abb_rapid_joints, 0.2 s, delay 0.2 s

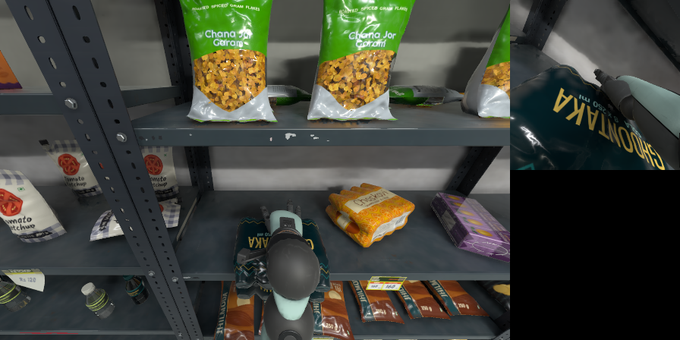R joints 7 43 114 0 -97 -1, 631 -60 962, 38 -5 -92, 92 -11 38, 0, tips 56 104 74, 24 81 125, 5 81 125, -20 145 97, -44 121 88. Torso joints 33. Base. Head 0 28. Camera 294 0 1348, 88 0 -47, 0 -100 0
MoveAbsJ [6.8,42.5,113.8,0.5,-97.0,-0.6], vmax, fine, tool0;
g_MoveTo 0.0;
Set_thumb [55.6,104.2,74.1];
Set_index [23.6,81.4,124.7];
Set_middle [5.0,81.5,124.6];
Set_ring [-20.1,144.7,97.2];
Set_little [-43.9,120.5,87.6];
Set_torso [32.6];
Set_base [0.0,0.0,0.0];
Set_head [0.0,28.0];

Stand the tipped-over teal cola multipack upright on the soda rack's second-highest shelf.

MoveAbsJ [6.7,46.4,112.3,0.3,-98.3,-0.2], vmax, fine, tool0;
Set_thumb [56.1,104.1,74.2];
Set_index [22.5,72.8,124.3];
Set_middle [5.0,72.2,123.0];
Set_ring [-20.3,144.6,97.0];
Set_little [-44.6,121.1,86.2];
Set_base [-0.4,0.0,0.0];
